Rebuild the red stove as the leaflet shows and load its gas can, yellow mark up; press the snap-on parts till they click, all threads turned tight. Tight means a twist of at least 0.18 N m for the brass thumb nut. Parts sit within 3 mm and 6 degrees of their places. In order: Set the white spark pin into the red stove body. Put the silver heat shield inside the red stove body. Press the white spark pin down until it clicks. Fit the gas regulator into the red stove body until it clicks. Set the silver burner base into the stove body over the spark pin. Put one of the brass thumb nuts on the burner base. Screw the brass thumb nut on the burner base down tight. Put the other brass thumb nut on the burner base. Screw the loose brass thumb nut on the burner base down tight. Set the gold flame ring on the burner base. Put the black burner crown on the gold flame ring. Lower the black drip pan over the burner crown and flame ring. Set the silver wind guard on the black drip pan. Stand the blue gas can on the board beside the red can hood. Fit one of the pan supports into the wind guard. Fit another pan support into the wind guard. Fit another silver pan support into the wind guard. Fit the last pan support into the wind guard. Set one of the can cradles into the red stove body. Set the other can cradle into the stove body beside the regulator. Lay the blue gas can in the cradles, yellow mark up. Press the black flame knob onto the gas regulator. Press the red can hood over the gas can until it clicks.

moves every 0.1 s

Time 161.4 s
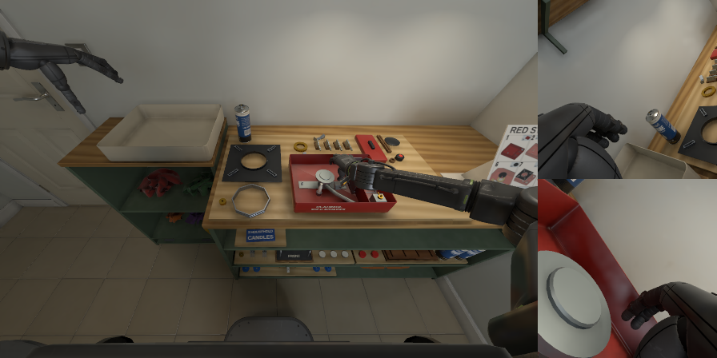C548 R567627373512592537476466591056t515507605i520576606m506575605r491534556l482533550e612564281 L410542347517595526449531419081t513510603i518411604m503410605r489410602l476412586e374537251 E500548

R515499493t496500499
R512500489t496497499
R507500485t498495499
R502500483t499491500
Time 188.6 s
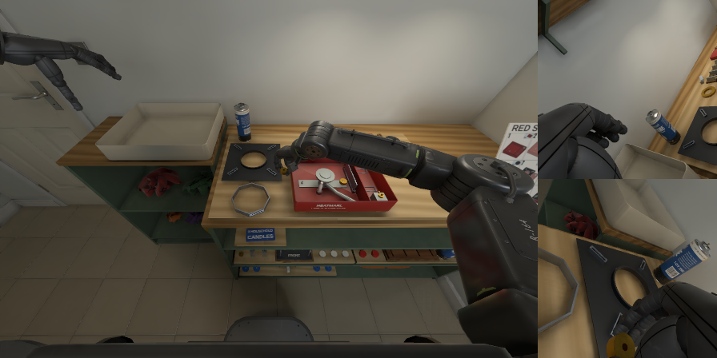C548 R513610356503600503434500576018t513524604i520553606m506555605r491536547l482535543e594564298 L410541347517595526449531419081t513510603i518411604m503410605r489410602l476412586e375536252 E500548

R557510513500495500500
R540523509500496500500
R522533504
R510536501
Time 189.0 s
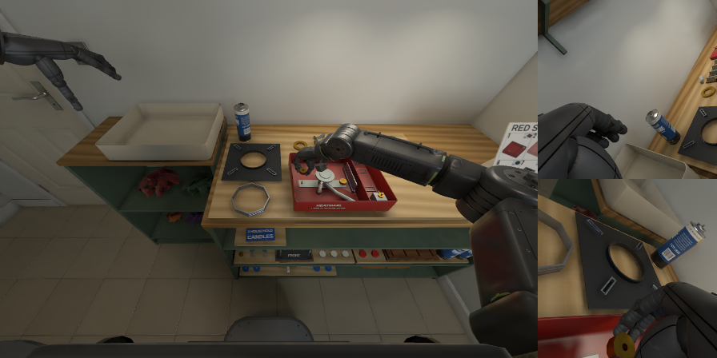C548 R530615361503600503430499572018t513524604i520553606m506555605r491536547l482535543e601565292 L410541347517595526449531419081t513510603i518411604m503410605r489410602l476412586e374536252 E500548

R503528499500499499500
R501516499
hold
hold
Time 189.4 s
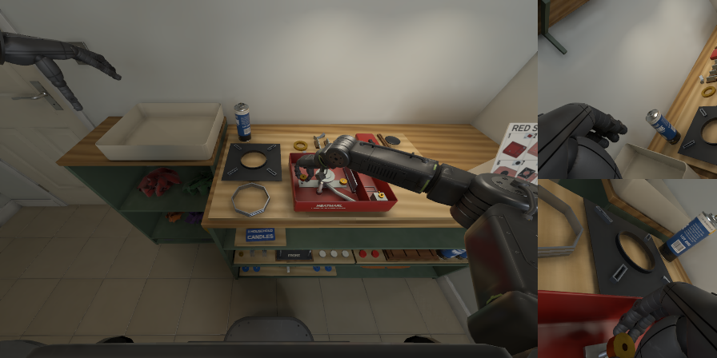C548 R532624361503600503429500571018t513524604i520553606m506555605r491536547l482535543e600569292 L410541347517595526449531419081t513510603i518411604m503410605r489410602l476412586e375536252 E500548

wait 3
R500499498
R499499498t502512497
hold
hold
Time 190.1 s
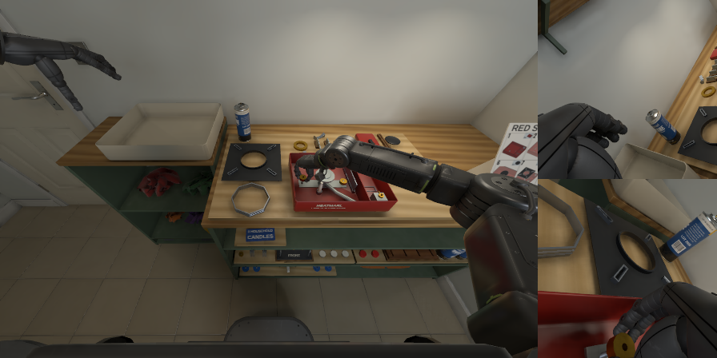C548 R532624361503600503430500571018t513524605i520553606m506555605r491536547l482535543e600569292 L410541347517595526449531419081t513510603i518411604m503410605r489410602l476412586e374536252 E500548

hold
R501504499500500502500
R501508499500500503500
R501512499
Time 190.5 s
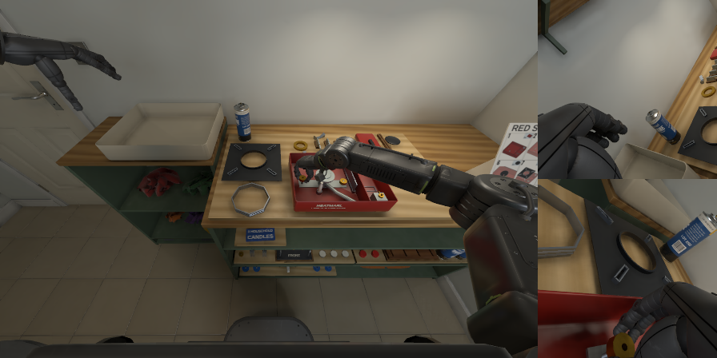C548 R532626361502600503429499571018t513523605i520553606m506555605r491536547l482535543e600570292 L410541347517595526449531419081t513510603i518411604m503410605r489410602l476412586e375536252 E500548

R501512499
R501508499
hold
hold
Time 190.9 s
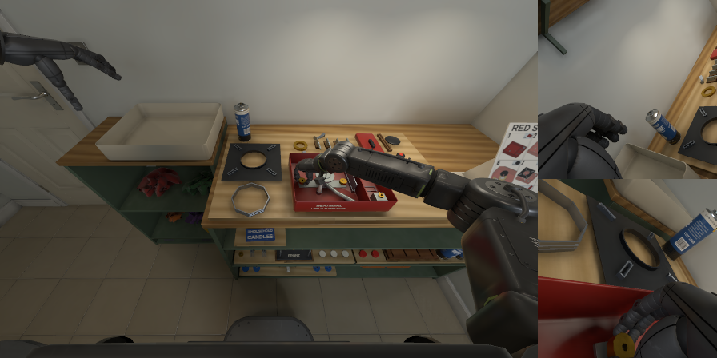C548 R532629361501600503430498571018t513523605i520553606m506555605r491536547l482535543e600571291 L410541347516595526449531419081t513510603i518411604m503410605r489410602l476412586e374536252 E500548

R500500499500508500500
R500500499500516500500
R500500499500521500500
R500500499500523500500e497501502
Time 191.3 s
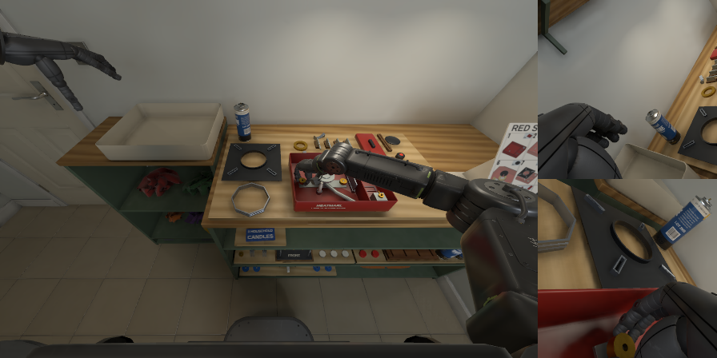C548 R532629361501600503440499580018t513523605i520553606m506555605r491536547l482535543e600572291 L410541347517595526449531419081t513510603i518411604m503410605r489410602l476412586e374536252 E500548

R500500499500523500500
R500500499501523500500
R500500499501522500500
R501500499501519500500
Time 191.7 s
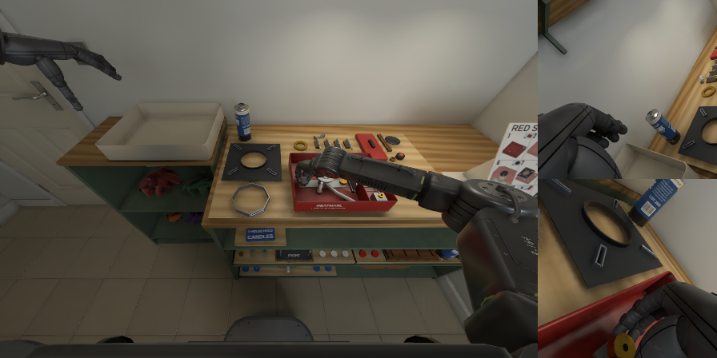C548 R531629361502600503464498593018t512523605i520553606m506555605r491536547l482535543e598573292 L410541347516595526449531419081t513510603i518411604m503410605r489410602l476412586e374536252 E500548

R501500499500513500500
hold
hold
hold
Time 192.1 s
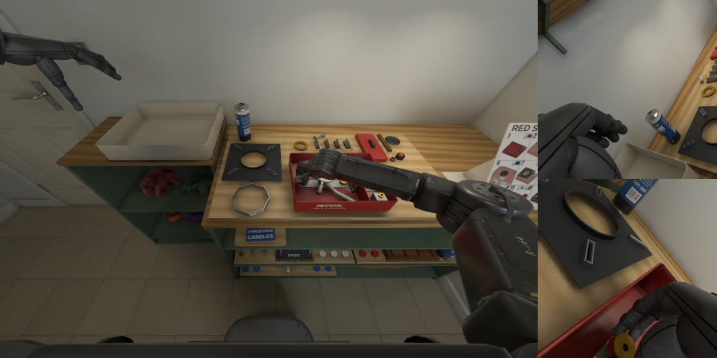C548 R532629361503600503475498597018t512523605i520553606m506555605r491536547l482535543e598574293 L410541347517595526449531419081t513510603i518411604m503410605r489410602l476412586e375536252 E500548

hold
Rt501506499i499497499m500497499
Rt499500500i500499500m500499500
Rt500499500i500501500m500501500
Rt500498500i500502500m500502500
Rt501498500i500502500m500502500
Rt500497500i500503500m500503500
Rt500493500i500510500m500508500r500500502l500499503
Rt500488500i500514499m500513500r500499503
